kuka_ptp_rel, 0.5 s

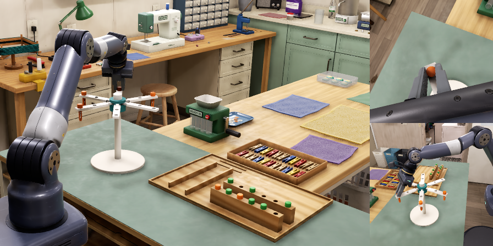R joints -28 53 42 9 55 -16, 680 356 252, 38 34 -86, 65 -76 -2, 17. Torso joints 582. Base. Camera -689 -1161 869, 71 61 -35, 66 -75 4

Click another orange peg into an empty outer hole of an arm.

PTP_REL {A1 0.03, A2 -0.79, A3 -2.44, A4 -0.27, A5 3.17, A6 0.52}
GRIP(7.4)
